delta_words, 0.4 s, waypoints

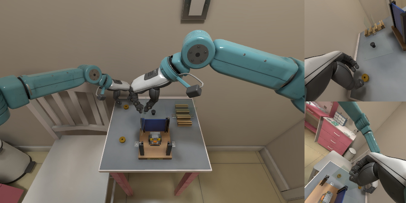R -27 329 269, -10 99 -7, -99 -9 12, 0, tips 15 39 124, 24 52 125, 6 52 125. L -135 498 456, 0 100 0, -82 0 -58, 35, tips 15 -22 124, 24 -72 125, 7 -71 125. Base. Head 0 48. Camera 556, 0 74 67, 100 0 0

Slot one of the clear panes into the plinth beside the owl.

R left 12 down 19 near 6 ccw 6t502518492i498491496m499492496 L right 0 tipaway 0 close 1t500500500i500501500m500500500 B500499500 E501500
